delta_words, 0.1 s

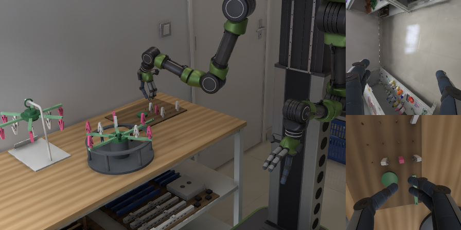R -169 829 2101, 8 99 -8, 69 -11 -72, 19, tips 0 -19 145, 12 17 146, -12 18 147. L 326 831 1301, -50 71 -50, 51 71 49, 126, tips 0 75 145, 12 -74 147, -12 -74 147. Base. Camera 955, -2 41 91, 100 5 0

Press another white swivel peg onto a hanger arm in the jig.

R right 2 down 32 away 55 tipaway 0 open 1t500501500i500500500m500500500 L right 0 B500500500
